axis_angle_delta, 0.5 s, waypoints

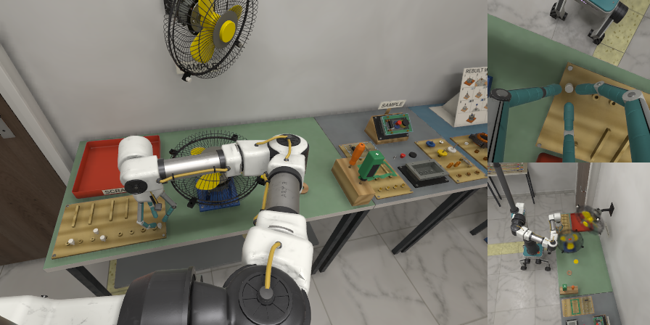R 420 41 863, 0 0 -100, 0 100 0, 23, tips 0 -18 200, 15 9 199, -15 9 200. Base. Camera -39 -154 1601, 69 -10 -72, -9 -99 6

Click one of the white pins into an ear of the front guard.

position: 0.0 0.0 -3.1; gripper: 2.4; thumb: 0.0 0.0 0.0; index: 0.0 0.0 0.0; middle: 0.0 0.0 0.0
base: 0.0 0.0 0.0
